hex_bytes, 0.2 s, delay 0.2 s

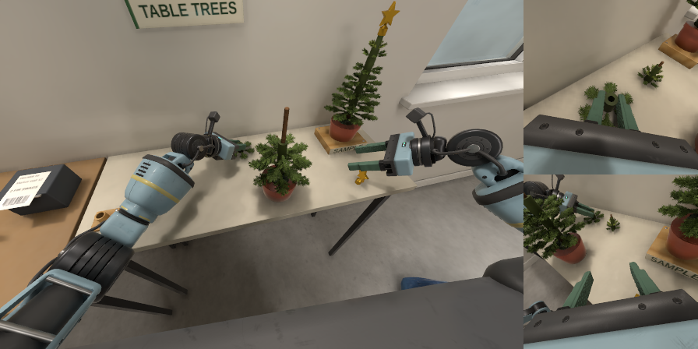R 263 359 362, -69 57 44, 53 0 85, 66. L -80 438 507, 53 54 65, 77 0 -63, 21. Base. Head -8 50. Camera 1272, 0 77 64, 100 0 0

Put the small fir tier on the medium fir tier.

8008008008008008006639B48B568D7B2801834D84800800800800800
